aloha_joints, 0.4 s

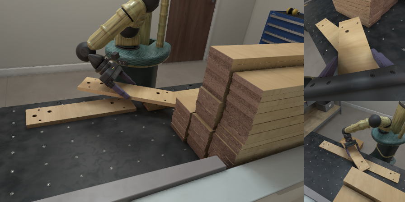R joints -40 57 -53 112 86 97 22, 474 203 932, -16 78 -60, 98 19 -2, 99. Torso joints 652. Camera 1278 543 1402, -83 -24 -51, -34 93 10
[-0.700, 0.986, -0.921, 1.950, 1.505, 1.689, 0.388, 0.90, 0.652]

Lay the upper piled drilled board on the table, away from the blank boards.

[-0.641, 0.989, -0.941, 1.959, 1.726, 1.590, 0.587, 0.81, 0.651]
